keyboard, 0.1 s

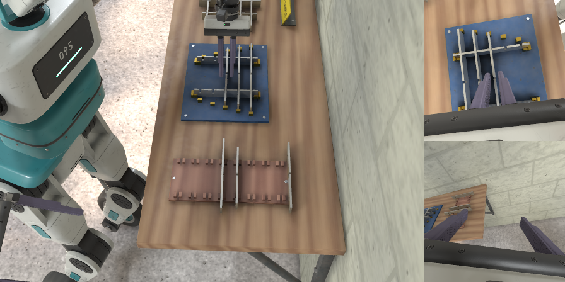R -281 845 413, 83 55 10, -14 38 -92, 128. L 23 1060 1094, -2 93 -38, -100 0 5, 19. Base. Camera 1921, -2 79 62, 100 2 0

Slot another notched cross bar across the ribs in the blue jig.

L> d5 r14 s11
